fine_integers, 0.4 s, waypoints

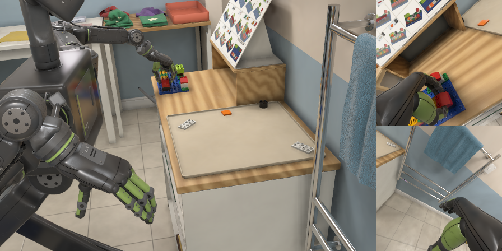R 240 -440 243, 0 0 -100, 100 0 0, 96, tips 15 -12 123, 21 106 124, 4 106 125, -13 107 122, -28 104 102. L 257 639 50, 1 1 -100, -99 -14 -1, 29, tips 15 -25 124, 24 -68 125, 7 -69 125, -10 -43 56, -22 -42 51. Base. Camera 391 -976 679, -3 88 -47, 100 0 -6
24006,-43991,24272,22205,22219,-14,9600,1496,-1205,12306,2111,10566,12424,395,10633,12532,-1254,10669,12163,-2815,10436,10223,25711,63887,4960,-23620,20466,21,2888,1512,-2476,12419,2401,-6843,12550,686,-6886,12498,-994,-4316,5562,-2181,-4161,5061,0,0,0

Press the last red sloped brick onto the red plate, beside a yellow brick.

24036,-43984,24257,22213,22222,-22,9600,1492,-1200,12307,2112,10562,12425,393,10631,12533,-1256,10665,12164,-2816,10434,10224,25711,63887,7960,-23671,20410,27,4838,1505,-1497,12414,2392,-7862,12550,690,-7763,12490,-990,-4081,6165,-2134,-3991,5510,7,-9,2
